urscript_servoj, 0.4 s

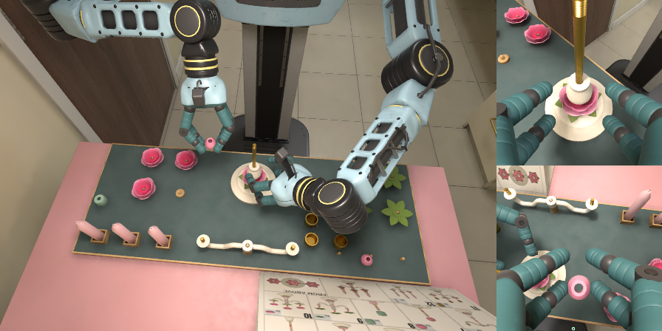R joints 79 49 -77 132 -125 87 -19, 467 -116 199, 56 8 -83, 15 -99 0, 13, tips 19 -16 130, 19 13 129, -19 18 131, -19 -18 131. L joints 71 12 -75 47 118 -94 -11, 481 0 109, -53 -55 -64, -72 70 0, 48, tips 19 32 131, 19 -32 131, -19 -32 131, -19 32 131. Torso joints 685. Base. Camera 783 -6 696, -48 -5 -87, -9 100 -1
servoj([1.3728, 0.8628, -1.3439, 2.2983, -2.1866, 1.5225, -0.3298]) # right
rq_move(224) # right
set_thumb([0.019, -0.016, 0.130]) # right
set_index([0.019, 0.013, 0.129]) # right
set_middle([-0.019, 0.018, 0.131]) # right
set_ring([-0.019, -0.018, 0.131]) # right
servoj([1.2345, 0.2153, -1.3169, 0.8289, 2.0664, -1.6454, -0.1919]) # left
rq_move(145) # left
set_thumb([0.019, 0.032, 0.131]) # left
set_index([0.019, -0.032, 0.131]) # left
set_middle([-0.019, -0.032, 0.131]) # left
set_ring([-0.019, 0.032, 0.131]) # left
set_torso([0.685])
set_base([0.000, 0.000, 0.0000])

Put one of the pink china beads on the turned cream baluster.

servoj([1.4643, 0.4738, -1.3463, 2.1653, -2.1571, 1.7448, -0.0978]) # right
rq_move(225) # right
set_index([0.019, 0.014, 0.129]) # right
set_middle([-0.019, 0.014, 0.129]) # right
set_ring([-0.019, -0.014, 0.129]) # right
servoj([1.2165, 0.4508, -1.2771, 0.9594, 2.0901, -1.5051, -0.0449]) # left
rq_move(178) # left
set_thumb([0.019, 0.027, 0.131]) # left
set_index([0.019, -0.025, 0.131]) # left
set_middle([-0.019, -0.025, 0.131]) # left
set_ring([-0.019, 0.025, 0.130]) # left
